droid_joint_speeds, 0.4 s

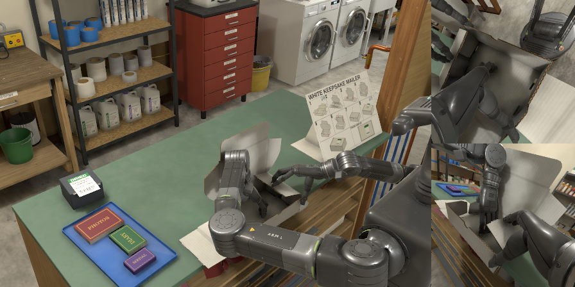R joints 33 49 -41 129 38 -49 43, 439 -83 951, 23 46 -86, 83 36 41, 96, tips 15 -13 122, 21 104 125, 4 108 124, -13 108 121, -28 105 102. L joints 80 20 -79 74 89 -87 -66, 511 76 894, 20 35 -92, 43 81 40, 96, tips 15 37 105, 21 -130 107, 4 -130 108, -13 -131 104, -31 -125 83. Torso joints 288. Base. Camera -196 867 1869, 61 -58 -54, -68 -73 1

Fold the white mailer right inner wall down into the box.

[0.29, -0.19, -0.16, -0.05, -0.08, -0.55, 0.00, 0.00, 0.000, 0.000, 0.000, 0.000, 0.002, -0.002, 0.000, 0.000, 0.000, 0.000, 0.000, 0.000, 0.000, 0.000, 0.000, 0.00, 0.00, 0.00, 0.00, 0.00, 0.00, 0.00, 0.00, 0.000, 0.000, 0.000, 0.000, 0.000, 0.000, 0.000, 0.000, 0.000, 0.000, 0.000, 0.000, 0.000, 0.000, 0.000, 0.000, 0.000, 0.000, 0.000]
